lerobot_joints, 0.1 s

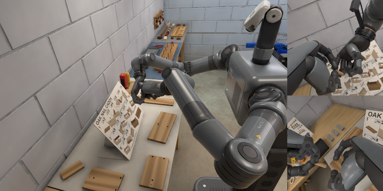R joints 47 37 -24 102 98 -82 55, 523 13 344, -67 60 -44, 74 53 -40, 12, tips 17 27 107, 26 66 109, 6 44 75, -13 41 66. L joints 68 76 -46 128 -122 56 -107, 514 31 387, 29 -38 -88, -92 15 -37, 0, tips 18 -36 108, 25 -54 109, 6 -44 68, -13 -41 61. Torso joints 758. Base. Camera 414 756 892, 14 -81 -57, -99 -11 -8
{"right_j1.pos": 46.9, "right_j2.pos": 36.6, "right_j3.pos": -23.8, "right_j4.pos": 101.8, "right_j5.pos": 97.6, "right_j6.pos": -82.3, "right_j7.pos": 54.5, "right_grip.pos": 12, "right_thumb_x.pos": 16.9, "right_thumb_y.pos": 26.7, "right_thumb_z.pos": 107.5, "right_index_x.pos": 25.7, "right_index_y.pos": 66.1, "right_index_z.pos": 108.9, "right_middle_x.pos": 5.6, "right_middle_y.pos": 44.1, "right_middle_z.pos": 74.8, "right_ring_x.pos": -13.1, "right_ring_y.pos": 40.5, "right_ring_z.pos": 66.4, "left_j1.pos": 67.7, "left_j2.pos": 75.9, "left_j3.pos": -46.4, "left_j4.pos": 127.9, "left_j5.pos": -122.0, "left_j6.pos": 56.4, "left_j7.pos": -107.3, "left_grip.pos": 0, "left_thumb_x.pos": 17.5, "left_thumb_y.pos": -36.0, "left_thumb_z.pos": 107.7, "left_index_x.pos": 24.6, "left_index_y.pos": -54.1, "left_index_z.pos": 109.1, "left_middle_x.pos": 5.6, "left_middle_y.pos": -43.7, "left_middle_z.pos": 68.2, "left_ring_x.pos": -13.3, "left_ring_y.pos": -40.7, "left_ring_z.pos": 61.2, "t1.pos": 758.2, "forward.pos": 0.0, "left.pos": 0.0, "turn_left.pos": 0.0}

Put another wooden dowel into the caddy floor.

{"right_j1.pos": 45.7, "right_j2.pos": 36.6, "right_j3.pos": -24.0, "right_j4.pos": 100.2, "right_j5.pos": 97.3, "right_j6.pos": -82.2, "right_j7.pos": 51.9, "right_grip.pos": 13, "right_thumb_x.pos": 17.0, "right_thumb_y.pos": 25.9, "right_thumb_z.pos": 107.5, "right_index_x.pos": 25.8, "right_index_y.pos": 66.2, "right_index_z.pos": 108.9, "right_middle_x.pos": 5.6, "right_middle_y.pos": 44.1, "right_middle_z.pos": 74.0, "right_ring_x.pos": -13.3, "right_ring_y.pos": 40.7, "right_ring_z.pos": 66.2, "left_j1.pos": 68.1, "left_j2.pos": 77.3, "left_j3.pos": -45.4, "left_j4.pos": 128.2, "left_j5.pos": -119.8, "left_j6.pos": 56.3, "left_j7.pos": -108.1, "left_grip.pos": 0, "left_thumb_x.pos": 18.2, "left_thumb_y.pos": -38.7, "left_thumb_z.pos": 106.7, "left_index_x.pos": 24.6, "left_index_y.pos": -52.0, "left_index_z.pos": 108.0, "left_middle_x.pos": 5.6, "left_middle_y.pos": -43.7, "left_middle_z.pos": 68.4, "left_ring_x.pos": -13.4, "left_ring_y.pos": -40.7, "left_ring_z.pos": 61.3, "t1.pos": 758.2, "forward.pos": 0.0, "left.pos": 0.0, "turn_left.pos": 0.0}
